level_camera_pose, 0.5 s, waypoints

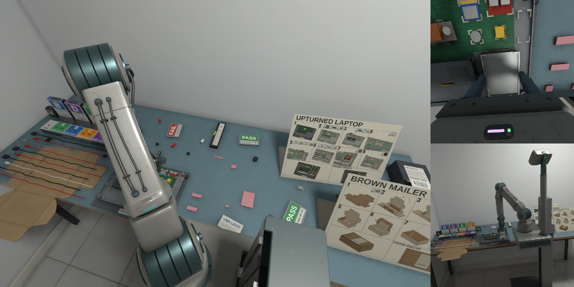R -238 773 383, 0 100 0, 96 -1 -27, 75. Base. Head -74 49. Camera 815, 0 75 66, 100 0 0
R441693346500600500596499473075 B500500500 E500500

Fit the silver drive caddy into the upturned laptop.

R441696346501600500596499472069
